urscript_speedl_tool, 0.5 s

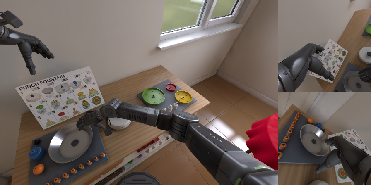R -260 582 288, -23 97 10, -96 -21 -16, 96, tips 15 -12 123, 21 106 124, 4 106 126, -13 107 121, -28 103 103. L -386 242 396, 0 100 0, 0 0 -100, 96, tips 15 12 123, 21 -106 124, 4 -106 125, -13 -107 122, -28 -104 102. Base. Head 0 46. Camera 1458, 0 72 69, 100 0 0

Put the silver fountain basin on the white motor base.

speedl(in_tool([0.041, 0.001, -0.002, 0.00, 0.22, 0.02]), a=5) # right
rq_move(0) # right
set_thumb([0.000, 0.000, 0.000]) # right
set_index([0.000, 0.000, 0.000]) # right
set_middle([0.000, 0.000, 0.000]) # right
set_ring([0.000, 0.000, 0.000]) # right
set_little([0.000, 0.000, 0.000]) # right
speedl(in_tool([0.000, 0.000, 0.000, 0.00, 0.00, 0.00]), a=5) # left
rq_move(0) # left
set_thumb([0.000, 0.000, 0.000]) # left
set_index([0.000, 0.000, 0.000]) # left
set_middle([0.000, 0.000, 0.000]) # left
set_ring([0.000, 0.000, 0.000]) # left
set_little([0.000, 0.000, 0.000]) # left
set_base([0.000, 0.000, 0.000])
set_head([0.00, 0.00])
